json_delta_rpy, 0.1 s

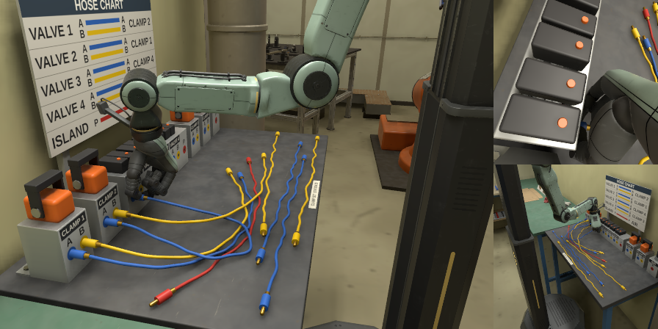R 559 151 43, 27 41 -87, -28 -83 -47, 0, tips 15 44 128, 24 69 131, 8 54 75, -14 52 68. Base. Camera 155 866 462, 19 -90 -39, -98 -21 0

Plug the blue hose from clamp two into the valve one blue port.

{}
